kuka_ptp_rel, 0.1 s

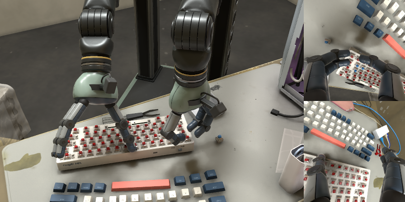R joints -20 79 187 -1 -33 57, 772 95 72, 67 24 -70, 65 -64 40, 126, tips 0 -82 143, 12 74 147, -12 74 147. L joints 7 83 183 -2 -79 141, 658 251 44, 6 4 -100, 85 -53 3, 18, tips 0 18 130, 12 -17 131, -12 -17 130. Torso joints 596. Camera 1132 362 576, -69 -28 -66, -35 93 -2

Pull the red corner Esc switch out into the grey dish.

R: SET_thumb({thumb_x 0.0, thumb_y 1.8, thumb_z 0.4})
L: GRIP(18.4)
